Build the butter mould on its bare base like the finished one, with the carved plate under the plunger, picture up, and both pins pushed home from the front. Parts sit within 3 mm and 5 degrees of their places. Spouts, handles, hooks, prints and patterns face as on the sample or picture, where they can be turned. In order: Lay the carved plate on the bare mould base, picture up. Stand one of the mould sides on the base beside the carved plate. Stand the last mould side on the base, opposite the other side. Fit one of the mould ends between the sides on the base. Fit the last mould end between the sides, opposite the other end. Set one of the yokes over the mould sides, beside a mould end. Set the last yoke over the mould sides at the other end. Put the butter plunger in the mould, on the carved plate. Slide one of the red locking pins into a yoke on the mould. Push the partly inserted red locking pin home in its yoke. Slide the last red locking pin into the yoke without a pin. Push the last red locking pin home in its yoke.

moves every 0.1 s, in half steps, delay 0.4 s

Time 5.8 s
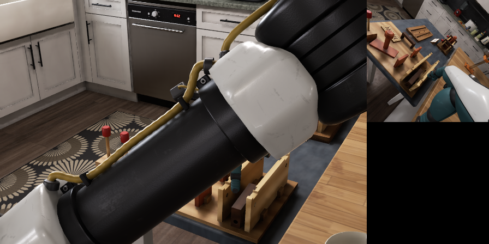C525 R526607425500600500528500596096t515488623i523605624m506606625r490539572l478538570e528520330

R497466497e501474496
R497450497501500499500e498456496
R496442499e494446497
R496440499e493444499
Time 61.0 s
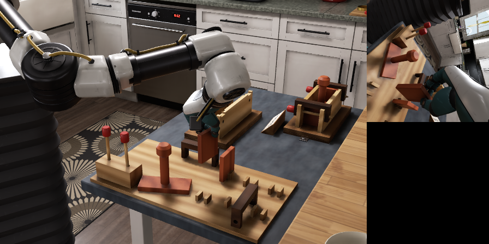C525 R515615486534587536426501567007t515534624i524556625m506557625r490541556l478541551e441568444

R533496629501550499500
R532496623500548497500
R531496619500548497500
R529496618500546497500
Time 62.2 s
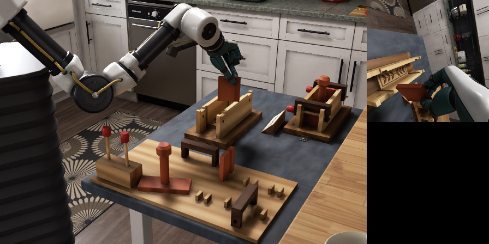C525 R534612556549587493515499599007t515534624i524556625m506557625r490543556l478542550e441602514

R507526548499516499500
R501532520499506499500
R496518507
R496504504
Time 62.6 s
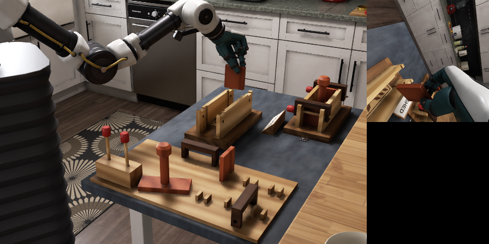C525 R540612579544587478546499589007t515534624i524556625m506557625r490543556l478542550e440592540

hold
hold
hold
R497498500501500499500
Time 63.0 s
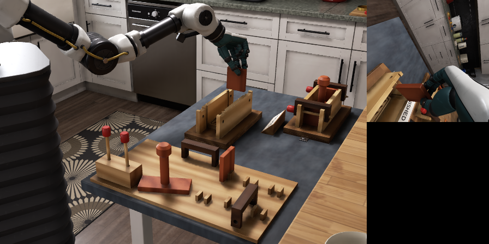C525 R542617585543587474552500585007t515534624i524556625m506557625r490543556l478542550e440589545

R499502499
R497506497
R497506500
R496506502
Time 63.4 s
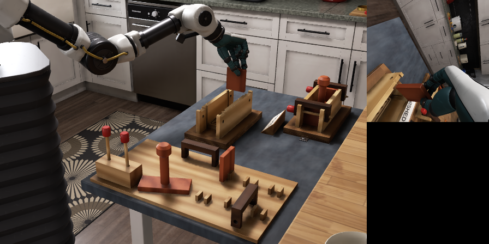C525 R541617586543587474552500585007t515534624i524556625m506557625r490543556l478542550e440589545

R496506502
R496508502
R497508500
hold
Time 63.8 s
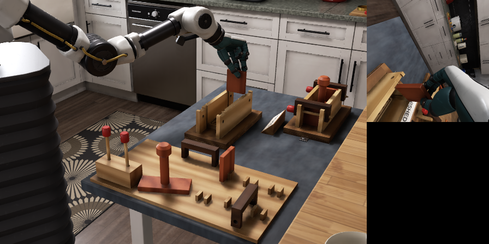C525 R542618585543587475552499585007t515534624i524556625m506557625r490543556l478542550e439589544

hold
hold
R496498502
R496502502
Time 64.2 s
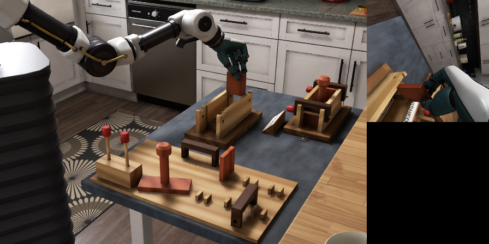C525 R542620585543587475552499585007t515534624i524556625m506557625r490543556l478542550e439590544

R496512502
R497522500
R497534500
R497540500
R497542500
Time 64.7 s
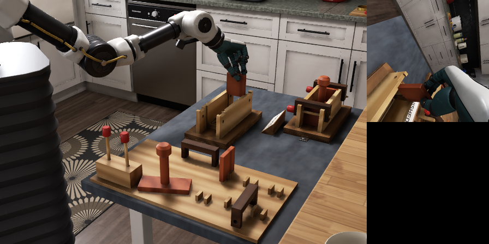C525 R541621585543587475552499585007t515534624i524556625m506557625r490543556l478542550e439590544

R497540500501500499500
R499536501
R497530500
R497518500
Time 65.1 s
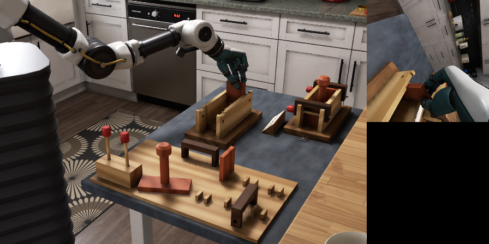C525 R541629585543587475552499585007t515534624i524556625m506557625r490543556l478542550e438591543

R496508502
hold
hold
Rt503515495i498492497
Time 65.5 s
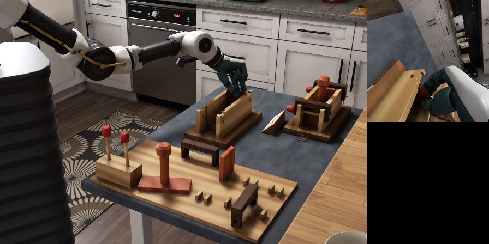C525 R542636585543587475552498585007t515534624i524556625m506557625r490543556l478542550e438592543

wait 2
Rt501507498i499496499m500496498
R497496500t499500500i501500500m500499500
Rt500498500i500502500m500502500
Rt500496500i500504500m500505500
Rt500490500i501512500m500512500r500499502l500499501
Rt500487500i500515500m500515500r500496504l501498505
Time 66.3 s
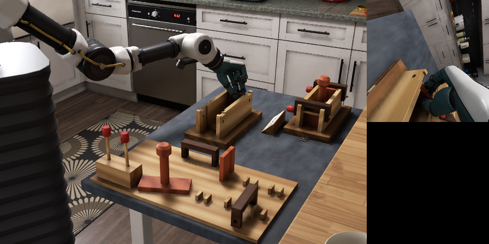C525 R542637585544587475552498585008t515534624i524557625m506557625r490543556l478542550e438592542

Rt500491500i500511500m500511500r500499505l500499504
Rt500497500i499505500r500499503l501498504
Rm500501500r500501505l500499504
Rl501499504
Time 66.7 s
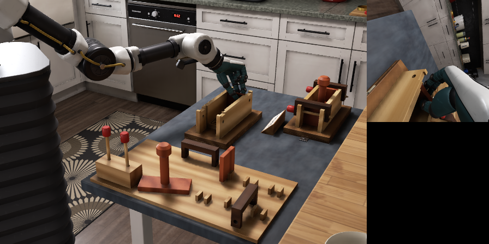C525 R541637585543587475552498585018t515529624i524561626m506562626r490543556l478542551e438592542

R497486500l500500503
R497466500r500500502
R497458500501502501500l500500501
R496464496501504501500
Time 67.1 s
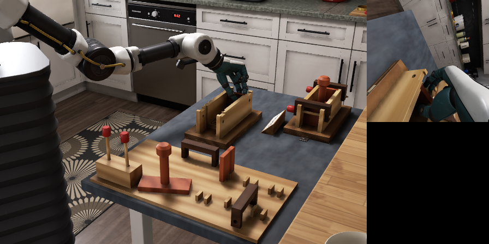C525 R541637585543587475552498585037t515521625i524572626m506573626r490541561l478539556e438592542

R494472480503512506500r500499501
R493472458506522508500
R489466432509534514500
R486460410515544516500
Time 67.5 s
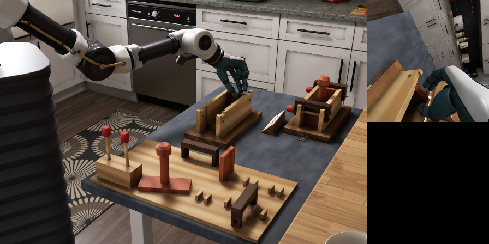C525 R542633585543587475553498585036t515521625i524572626m506573626r490541565l478539559e438592543

R482454396518552519500
R482458390519554518500
R481462389522556518500
R481472389525556515500
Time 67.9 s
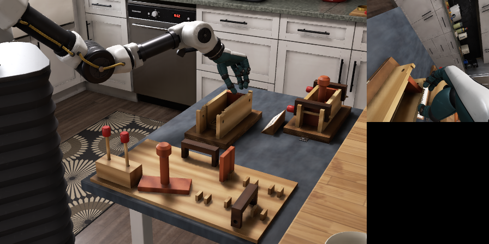C525 R540628578535590473563498577036t515521625i524572626m506573626r490540566l478539559e438594540

R481480389524556512500
R481488386524556509500
R478496386526556508500
R478504386527556503500
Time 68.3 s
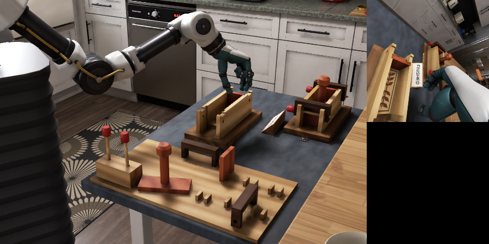C525 R537620557515596477586499550036t515521625i524572626m506573626r490540566l478539559e439598530

R476514388527556501500
R476522388528556499500
R475530389527554498500
R475534389527554495500
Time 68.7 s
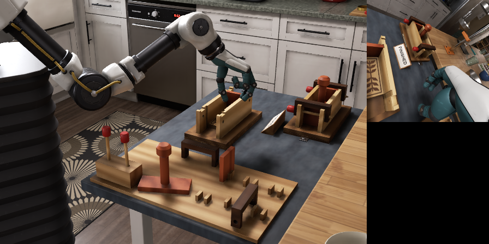C525 R533618535502600492599499515036t515521625i524572626m506573626r490540566l478539559e439603514

R477534402524550492500
R480530416518542492500
R485520442514530494500
R492512468508518497500
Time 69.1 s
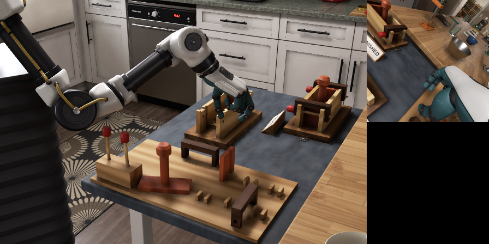C525 R529623514503599510597500477036t515521625i524572626m506573626r490540566l478539559e434606490

R495504487
hold
hold
hold
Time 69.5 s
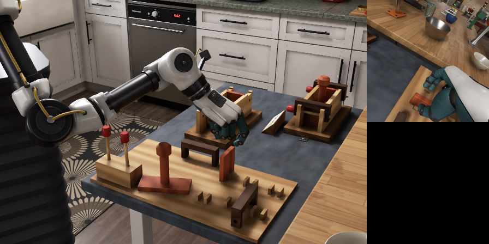C525 R526629497511597521587500451036t515521625i524572626m506573626r490540566l478539559e426604469

hold
hold
R500498500
hold
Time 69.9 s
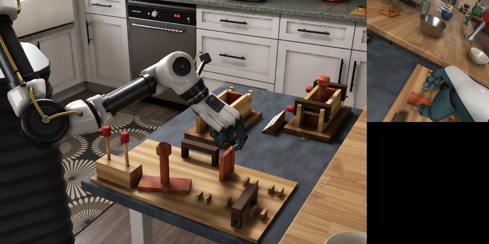C525 R525630496513597522585501448036t515521625i524572626m506573626r490540566l478539559e425603467

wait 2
R500500503499502499500t500506500i500494500m500494500
R500506503
R500516503t500506500i500494500m500494500
R500524503t500505500i500494500m500494500
R499528501t500505500i500494500m500494500
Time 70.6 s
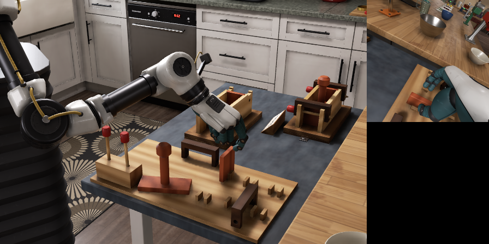C525 R526630495513597522585501448036t515521625i524572626m506573626r490540566l478539559e425603467

R499528501t500505500i500494500m500494500
R499520501t500505500i500494500m500494500
R497514503t500505500i500494500m500494500
Rt500505500i500494500m500494500
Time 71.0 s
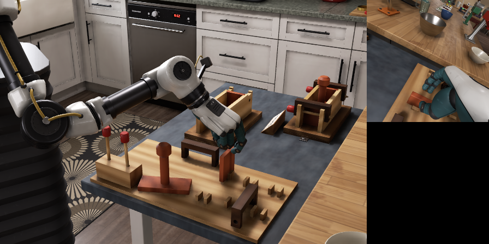C525 R526633495513597522585500447023t515528625i524565626m506566626r490540566l478539559e424605469

Rt500502499i500498499m500498499
Rt501508497i499496498m500497498r500500499
Rt501514495i498495497m499495497r500500497l501500497
Rt502517494i498493497m499493496
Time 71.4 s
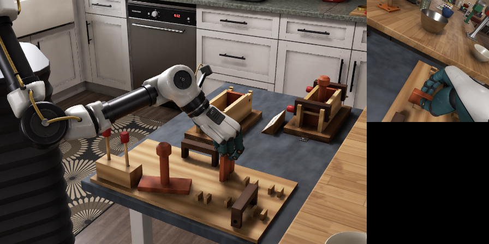C525 R526638495513597522585500447010t515533625i524558626m506558626r490540566l478539559e423606471

Rt501515495m499493497r500500497
Rr500500497l501501497
hold
Rr500500497
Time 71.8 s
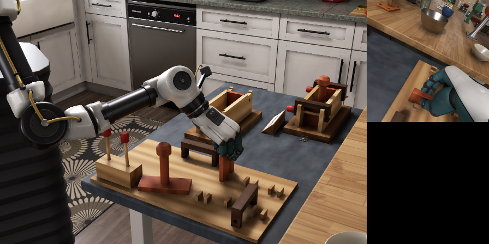C525 R526639495513597522585500447008t515534624i524557625m507557626r490540565l479539559e423606471

R499486501r500500497l500500498
R499470501
R500458503r500501497l500500498
R499460504500498500500
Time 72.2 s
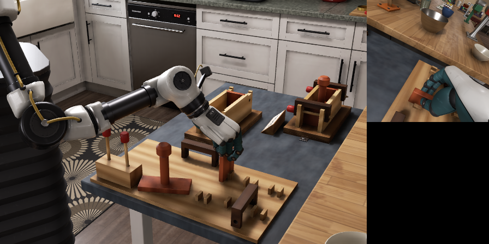C525 R526639495513597522585500447007t515535624i524557625m506557625r490540561l479540555e423606471

R498466511500492500500
R498466523500482500500r499501499l500501499
R499458540500470500500
R496444557500458500500
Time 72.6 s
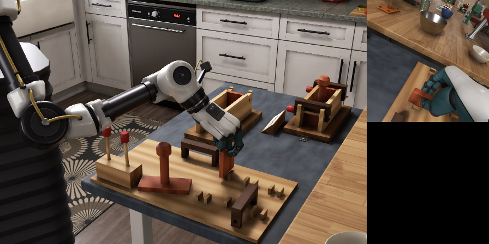C525 R526634495513597522585500447007t515535624i524557625m506557625r491540558l479540553e424605469

R497436571500448500500r500502499l500501499
R496434578500442500500
R496440581500440500500
R496446584500440500500
